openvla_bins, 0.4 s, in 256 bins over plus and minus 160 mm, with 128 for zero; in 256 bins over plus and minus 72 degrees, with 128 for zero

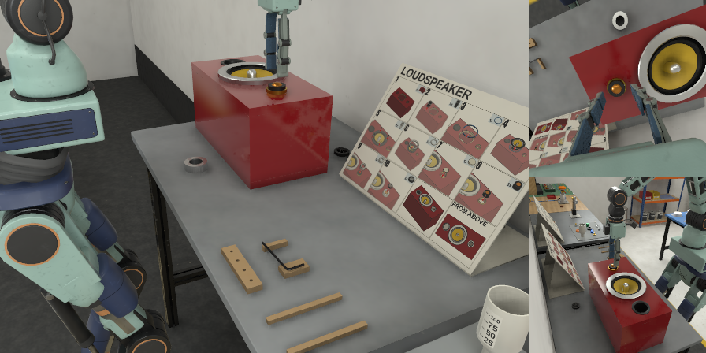R 27 -259 1096, 0 88 47, -36 -44 82, 58. Base. Camera 549, 0 -88 -47

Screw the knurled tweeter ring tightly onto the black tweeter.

73 109 130 128 100 114 141 128 128 128
